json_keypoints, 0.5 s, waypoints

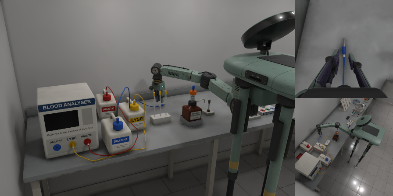R 844 210 857, 5 -16 -99, -94 -35 1, 27. Base. Camera -759 953 1565, 86 -35 -37, -37 -93 0
{"arm": {"points": [837.5, 229.4, 975.0, 866.1, 218.5, 856.6, 821.6, 202.0, 856.9]}, "base": [0.0, 0.0, 0.000]}

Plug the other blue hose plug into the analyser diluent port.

{"arm": {"points": [836.2, 229.0, 938.0, 863.5, 218.3, 819.5, 821.7, 202.2, 819.8]}, "base": [-0.2, -0.2, 0.000]}
